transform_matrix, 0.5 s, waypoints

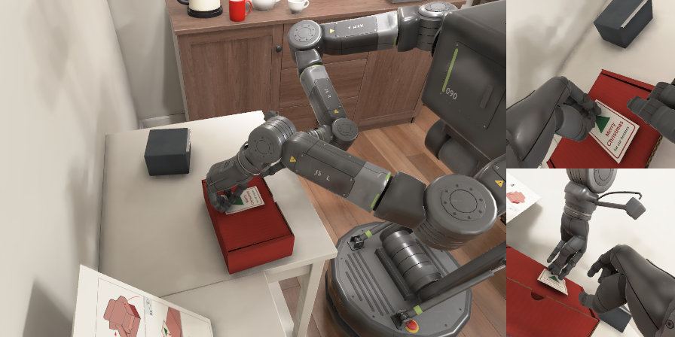R 560 -50 895, 81 5 -59, 59 1 81, 18, tips 15 24 124, 16 70 125, 7 44 74, -10 40 66, -22 39 60. L 641 -2 866, -7 -1 -100, -88 47 6, 0, tips 12 -43 119, 25 -51 126, 2 -49 125, -12 -51 122, -27 -53 109. Base. Camera 735 518 1444, -20 -71 -68, -96 27 0
right matrix: -0.046 0.589 0.807 0.560 0.999 0.011 0.049 -0.050 0.020 0.808 -0.588 0.895; gripper: 0.018; thumb: 0.015 0.024 0.124; index: 0.016 0.070 0.125; middle: 0.007 0.044 0.074; ring: -0.010 0.040 0.066; little: -0.022 0.039 0.060
left matrix: -0.464 -0.883 -0.066 0.641 -0.885 0.465 -0.005 -0.002 0.035 0.056 -0.998 0.866; gripper: 0.000; thumb: 0.012 -0.043 0.119; index: 0.025 -0.051 0.126; middle: 0.002 -0.049 0.125; ring: -0.012 -0.051 0.122; little: -0.027 -0.053 0.109
base: 0.000 0.000 0.000

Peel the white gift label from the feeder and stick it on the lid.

right matrix: -0.225 0.745 0.628 0.573 0.968 0.094 0.234 -0.172 0.115 0.660 -0.742 0.916; gripper: 0.022; thumb: 0.015 0.022 0.124; index: 0.015 0.072 0.125; middle: 0.007 0.043 0.074; little: -0.021 0.040 0.059
left matrix: -0.210 -0.974 -0.088 0.605 -0.972 0.218 -0.083 -0.013 0.100 0.068 -0.993 0.860; thumb: 0.013 -0.069 0.105; index: 0.022 -0.035 0.119; middle: 0.001 -0.046 0.123; ring: -0.012 -0.052 0.122
